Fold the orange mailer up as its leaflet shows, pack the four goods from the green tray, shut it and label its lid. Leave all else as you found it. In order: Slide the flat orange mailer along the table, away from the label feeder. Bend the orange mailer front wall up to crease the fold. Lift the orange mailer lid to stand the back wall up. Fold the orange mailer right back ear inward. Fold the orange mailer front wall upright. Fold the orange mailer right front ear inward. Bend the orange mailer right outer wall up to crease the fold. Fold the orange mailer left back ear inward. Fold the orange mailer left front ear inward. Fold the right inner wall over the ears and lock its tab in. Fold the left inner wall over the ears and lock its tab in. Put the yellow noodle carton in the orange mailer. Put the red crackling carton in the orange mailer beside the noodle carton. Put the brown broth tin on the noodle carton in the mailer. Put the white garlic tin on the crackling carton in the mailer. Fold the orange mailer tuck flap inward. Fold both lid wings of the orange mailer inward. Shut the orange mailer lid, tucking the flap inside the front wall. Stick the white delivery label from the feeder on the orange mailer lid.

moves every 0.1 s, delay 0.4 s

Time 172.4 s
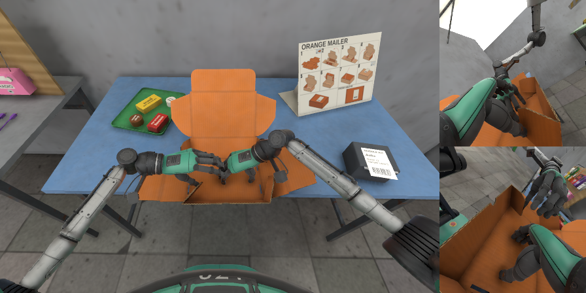C551 R515641327500600499400500499076t516500624i521591625m504591625r488592622l472594608e589589264 L493623317564577501423564499088t514505625i521402626m504402625r488401622l473405607e414599243 E500548

L498499507500499498500
L491496519500496496500t502500500
L484493530500493493500
L478493532500491493500t501501500
L474494529501491493500t500501500
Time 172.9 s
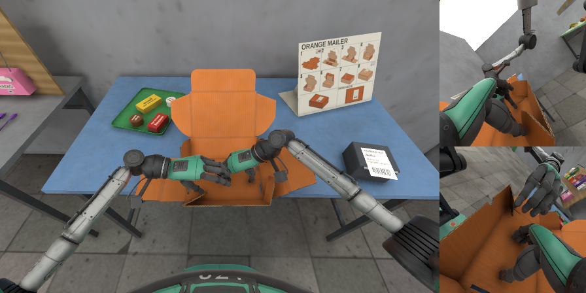C551 R516641327500600499400500499076t516500624i521591625m504591625r488592622l472594608e589589264 L495623314562578499422562501087t515503625i521402626m504402625r488401622l473405607e414599243 E500548

L470495525501490494500
L468494520501489494500t499501500
L464495510501488494500
L462494502501487493500
L461494498502487493500
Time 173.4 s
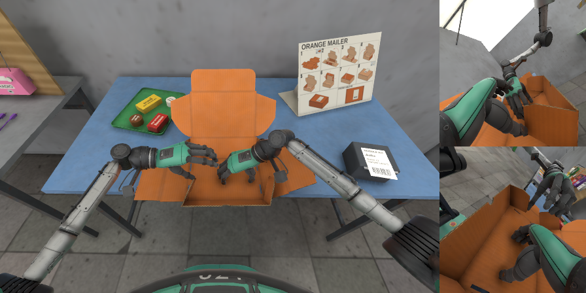C551 R515641327500600499400500499076t516500624i521591625m504591625r488592622l472594608e589589264 L484620328570571509430571492088t516505625i521402626m504402625r488401622l473405607e414599245 E500548

Rm500500501 L467495498502489495500
L482498500501493497500
Ri500501500 L495500501
hold
hold
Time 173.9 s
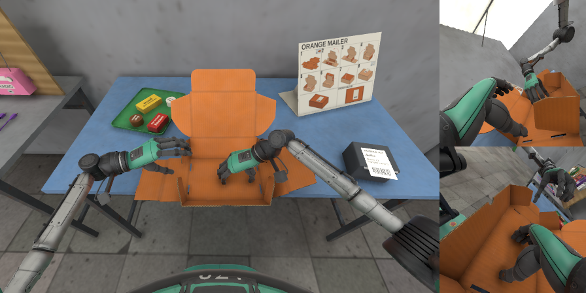C551 R516641327500600499400500499076t516500624i521591625m504591625r488592622l472594608e589589264 L467616330574563525440578480089t515505625i521402626m504402625r488401622l473404607e412599237 E500548

L502499506499505507500t500497500i500503500m500503500r500503500l499499500
Rt499504500i500499500 L504497510499510514500t500491501i500504500r500506500l499501501
L505496514499512518500t500499500i500501500m500502500r500502500e479484534
L505498513499512519500t500497500i500504500m500505500r500505500l500504501
L505497512499512519500t500499499m500505500r500504500
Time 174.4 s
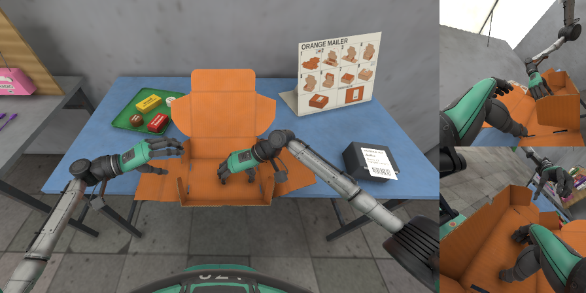C551 R515641327499600499400499499076t516500624i521591625m504591625r488592622l472594608e589589264 L464616330574562528442579478089t515505625i521402626m504402625r488401622l473404607e412599233 E500548

L505497512499512519500t500495500m500505500l500503501
Rt499503501 L505497512499511519500t500497500i500504500m500505500r500505500l500501500
L504497512499511519500t500496500i500504500m500505500r500505500l499502500
L505496512499511519500m500505500r500505500
L506496512499510519500t500495500i500506500m500505500r500505500l499500499
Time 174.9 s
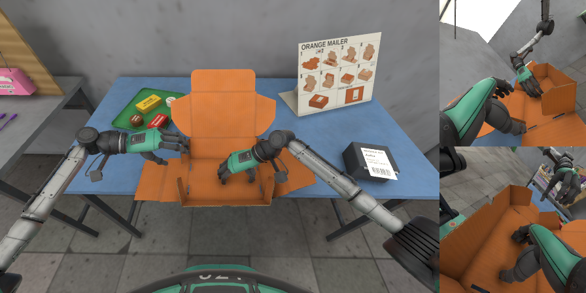C551 R516642327499600500400499499076t516500624i521591625m504591625r488592622l472594608e589590264 L466615336553584512416554494075t515499625i521408626m504409625r488409622l473412609e404591252 E500548

L507497511500510519500i500504500m500505500r500505500l499498499
L507497511500510519500t500494500i500506500m500505500r500505500l499500498
Ri500501500 L506497511499510519500t500491500i500504500m500505500r500505500l499502498
L506497510499509518500t500497500i500504500m500504500l500493498
L504499507500506512500t500496500i500505500m500503500l500491499
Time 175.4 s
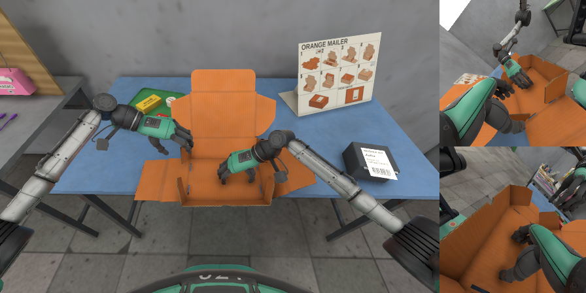C551 R516641327499600499400499499076t516500624i521591625m504591625r488592622l472594608e589590264 L467614341524597503403523511062t515493625i521415626m504416625r488416622l473418611e405583268 E500548

L502500504500502505500t500496500i500503500l500498500
Rt499504500i500499500 L500501501t501483497i500509499m500505499l500501500
Rt500505500i500498500 Lt500499500i500501500m500501500l500504500
Rm500499500 Lt500502500l499503499
Ri500499500 Ll500506499
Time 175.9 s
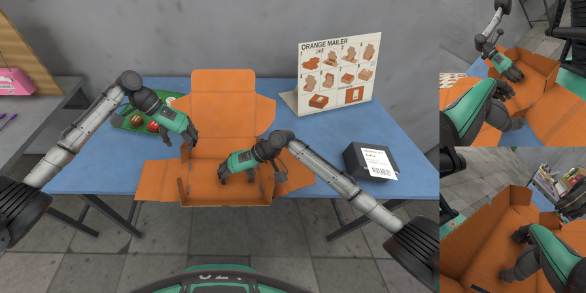C551 R515641327499600499400499499076t516501624i521591625m504591625r488592622l472594608e589589264 L469613344500600502403500523050t515487625i521421626m504422625r488421622l472410609e410578279 E500548

Rt499504501i500501500 L500502502t500501500i500501500r500503500l500495498
Rt499503501m500499500 L501511501t500494500i500504500m500501500l500498499
L501521501t500498500i500503500m500502500r500502500l500499499
L501528501t500496500i500503500r500504500l500508500
L501528502t500488497i500507498m500505499r500506500l500510500
